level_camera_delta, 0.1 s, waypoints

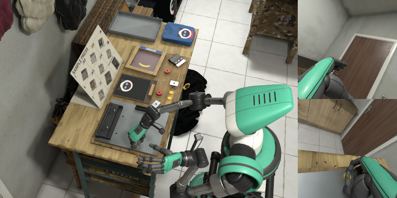R -6 1609 963, -1 100 1, -79 -1 -61, 0, tips 17 40 105, 21 50 106, 6 45 65, -10 42 58, -22 41 52. L 33 1183 674, -92 9 38, 38 44 82, 96, tips 15 12 123, 21 -106 124, 4 -106 125, -13 -107 122, -28 -104 102. Base. Camera 1640, 3 78 62, 100 -4 0

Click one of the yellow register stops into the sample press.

R499491499500499500500t503513492i502488492m500500502r500500500l500500501 L498501501500500500500 B500500500
